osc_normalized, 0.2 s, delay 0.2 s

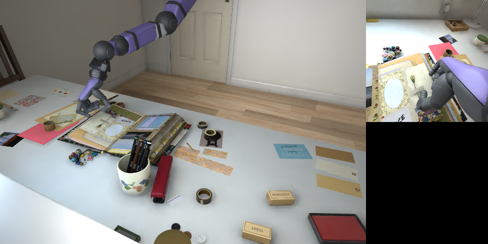R 695 -141 47, 8 43 -90, 72 -65 -25, 22, tips 16 19 106, 16 77 105, 6 36 87, -9 32 78, -18 32 71. Base. Camera 1269 508 511, -76 -39 -52, -45 89 -1

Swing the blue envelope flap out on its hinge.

[-0.056, 0.074, 0.054, -0.137, -0.097, 0.155, 0.30, 0.000, 0.000, 0.000, 0.000, 0.000, 0.000, 0.000, 0.000, 0.000, 0.000, 0.000, 0.000, 0.000, 0.000, 0.000, 0.000, 0.000, 0.000]
